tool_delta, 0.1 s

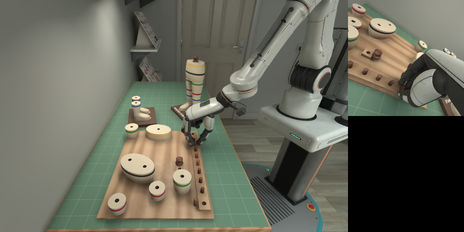R 90 454 586, -7 100 0, -99 -7 14, 6, tips 21 49 177, 34 78 178, 9 77 178, -14 57 94, -30 55 85. Base. Camera 492, 0 50 87, 100 -1 0

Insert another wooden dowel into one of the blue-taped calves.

R500500499500500500496t501502499i500497500m500497500r500500500l500500500 B500500500
